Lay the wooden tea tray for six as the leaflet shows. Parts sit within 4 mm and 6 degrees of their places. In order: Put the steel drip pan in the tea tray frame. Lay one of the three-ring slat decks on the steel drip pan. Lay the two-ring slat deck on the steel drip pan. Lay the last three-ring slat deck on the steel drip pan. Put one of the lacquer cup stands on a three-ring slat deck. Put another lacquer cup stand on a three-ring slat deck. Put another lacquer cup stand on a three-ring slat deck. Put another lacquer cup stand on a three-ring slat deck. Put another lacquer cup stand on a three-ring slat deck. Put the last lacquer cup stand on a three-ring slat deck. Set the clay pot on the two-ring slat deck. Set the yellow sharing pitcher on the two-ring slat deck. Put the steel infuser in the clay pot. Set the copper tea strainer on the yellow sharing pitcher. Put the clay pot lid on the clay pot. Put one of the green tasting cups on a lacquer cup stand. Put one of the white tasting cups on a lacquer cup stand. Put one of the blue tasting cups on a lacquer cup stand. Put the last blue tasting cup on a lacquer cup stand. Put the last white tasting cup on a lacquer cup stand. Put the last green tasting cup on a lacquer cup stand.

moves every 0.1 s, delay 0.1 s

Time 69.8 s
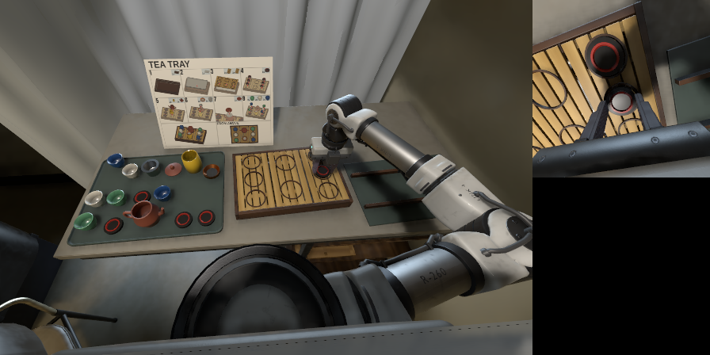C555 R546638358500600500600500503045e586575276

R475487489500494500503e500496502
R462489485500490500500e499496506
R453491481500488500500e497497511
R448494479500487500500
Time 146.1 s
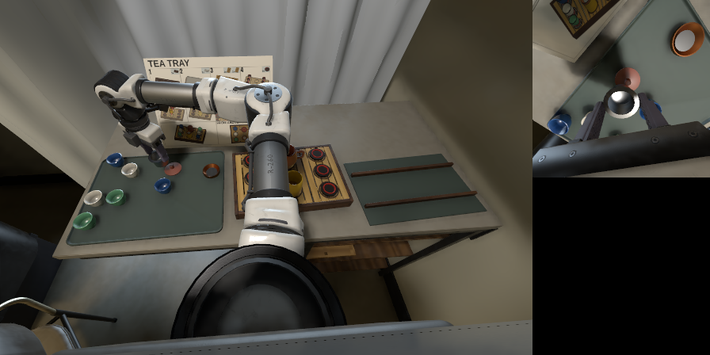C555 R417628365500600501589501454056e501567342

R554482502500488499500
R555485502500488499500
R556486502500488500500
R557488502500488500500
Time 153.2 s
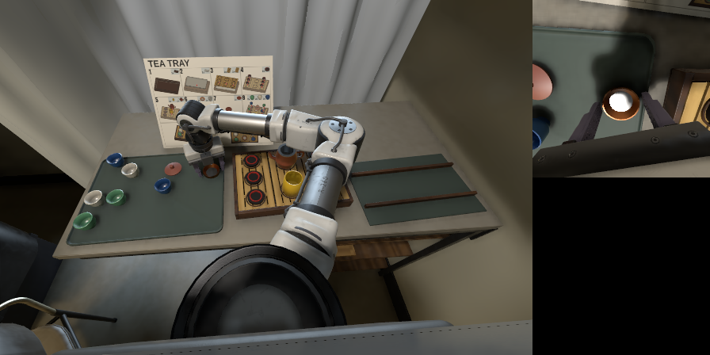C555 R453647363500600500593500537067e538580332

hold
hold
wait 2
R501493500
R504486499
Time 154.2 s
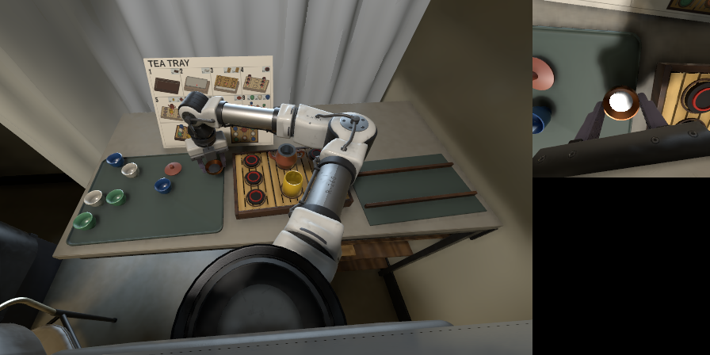C555 R459639361500600500593500537055e544576330

R545474486500500499500
R547477485
R548479484e536493466
R548480484
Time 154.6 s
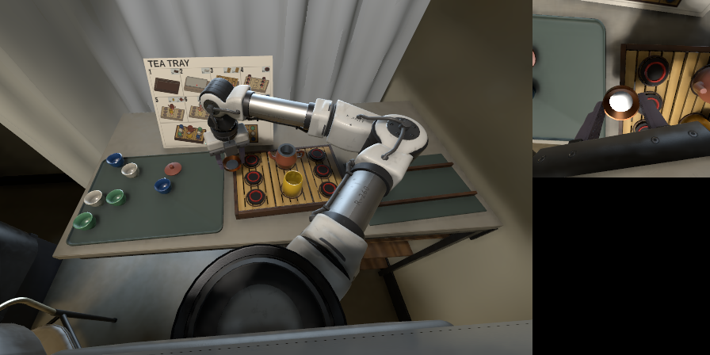C555 R479626354500600500593500537055e563569314

R548482484
R549484485
R550487484
R551489484
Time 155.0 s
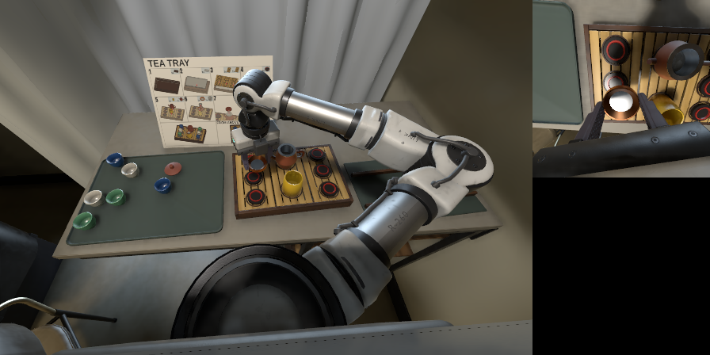C555 R499619348500600500593500537055e577567297

R548494485
R543499486
R530505490
R517508495
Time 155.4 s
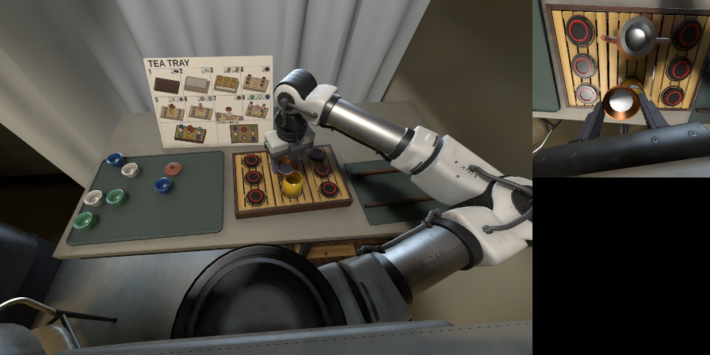C555 R516617342499600500593501537055e583568282

R506507499
hold
R500501500
hold
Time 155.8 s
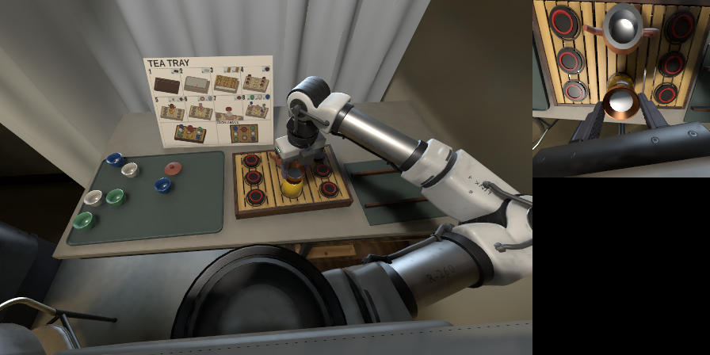C555 R520619341500600500593500537055e585569278

hold
R500504500
R499508500
R499510500
R500510500
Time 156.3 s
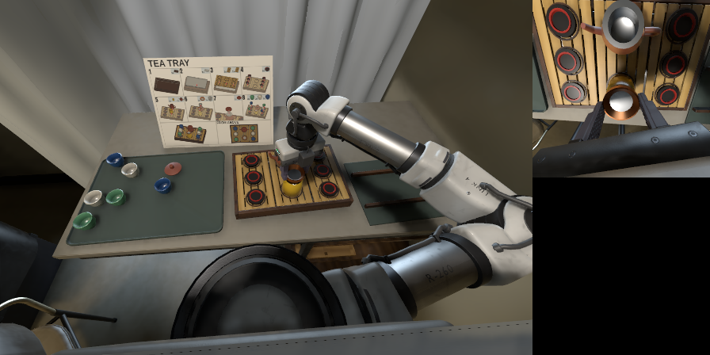C555 R520622341500600500593500537055e585571278

R500509500
R500508500
hold
R500501500500500500510
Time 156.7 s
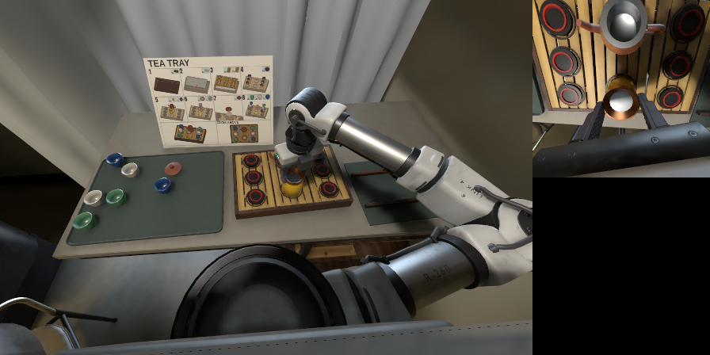C555 R520625341500600500593500537055e585572278

hold
hold
hold
hold
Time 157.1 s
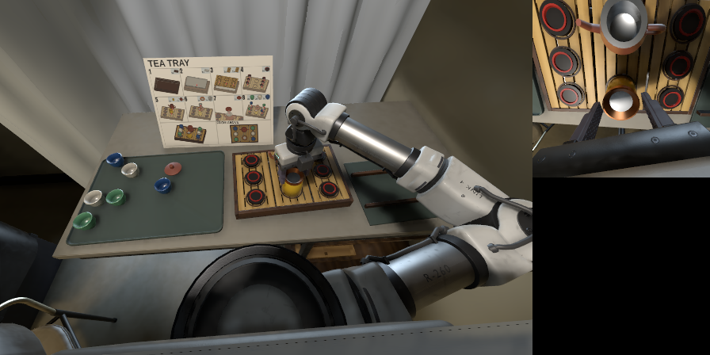C555 R520625341500600500593500537065e585572278

hold
R500494499
R499487500
R493482502
R483482504500500500460
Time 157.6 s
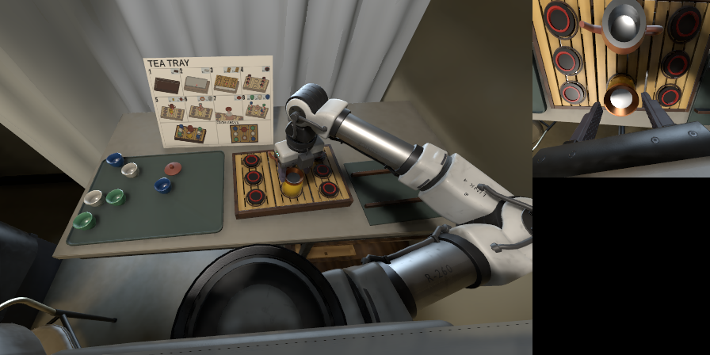C555 R520622341500600500593500537065e585571278

R468486508
R455492511
R448497513
R446501513
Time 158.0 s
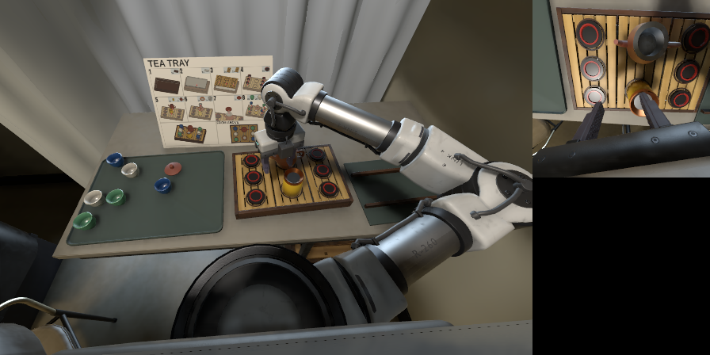C555 R503617345500600500593500537046e577565295

R446503514
R446504514
R446505514
R446507513e459505541
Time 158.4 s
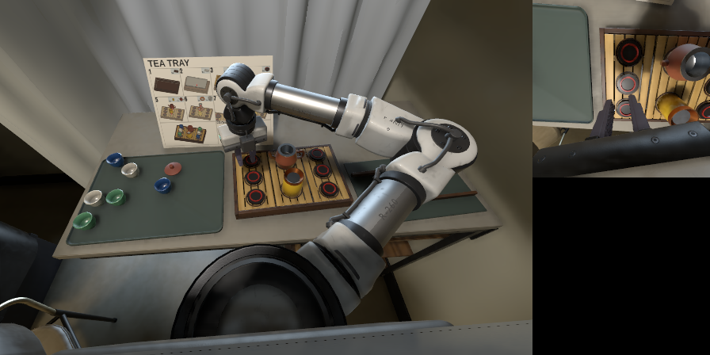C555 R483618350500600500593500537025e567564310

R446508513e457507538
R446509513e455503534
R447509513e454501530
R447510513e453504527
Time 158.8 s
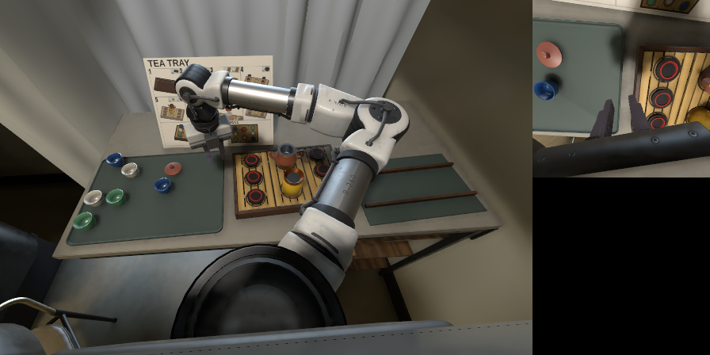C555 R461621356501600500593500537025e549565326

R447512513
R447514513500500501500
R448515513
R449517513
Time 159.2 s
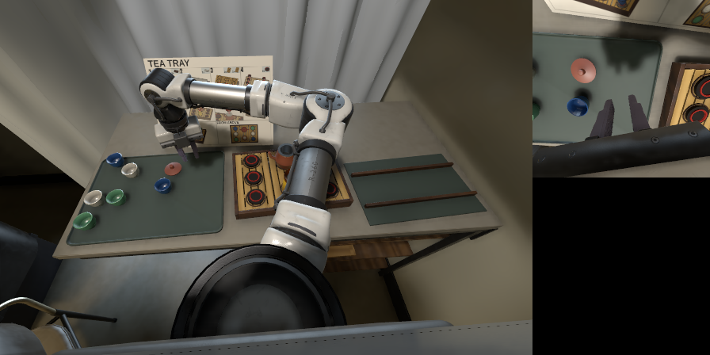C555 R437628362500600499593500537025e524568338

R453521512
R460523510
R473521507
R486516504
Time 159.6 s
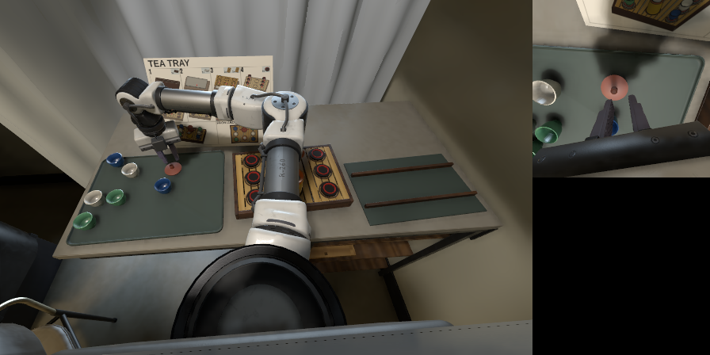C555 R421636366501600499593500537025e510572341

R496509502
hold
hold
hold
R500507499
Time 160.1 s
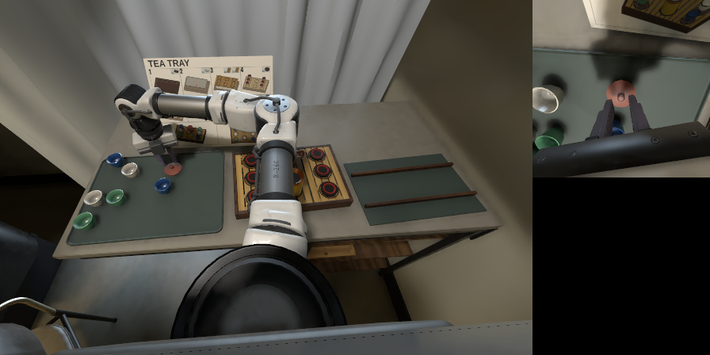C555 R419639366500600500593500537025e506574341

R501514499
R501516499
R501513500
R500508500
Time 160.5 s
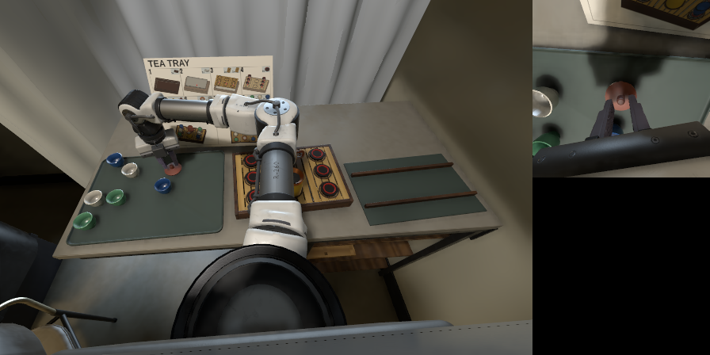C555 R419643366500600500593500537025e506576341

hold
hold
R500500500500500500483
hold
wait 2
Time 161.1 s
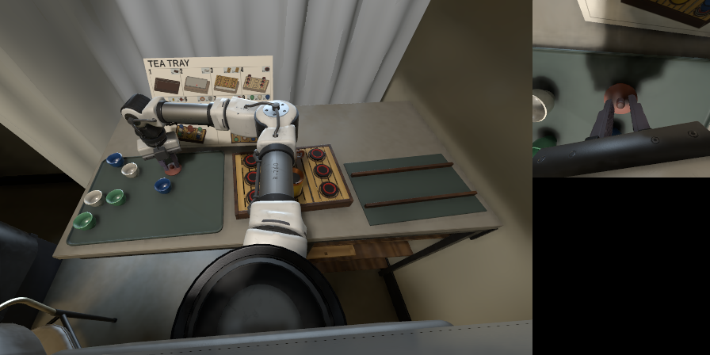C555 R419645366500600500593500537025e506577341

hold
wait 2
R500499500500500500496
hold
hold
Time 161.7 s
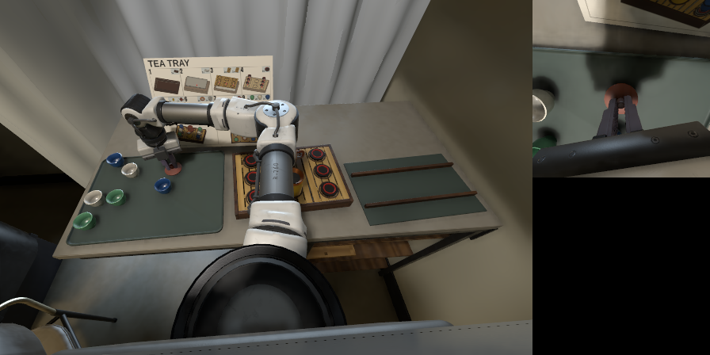C555 R419645366500600500593500537012e506577341

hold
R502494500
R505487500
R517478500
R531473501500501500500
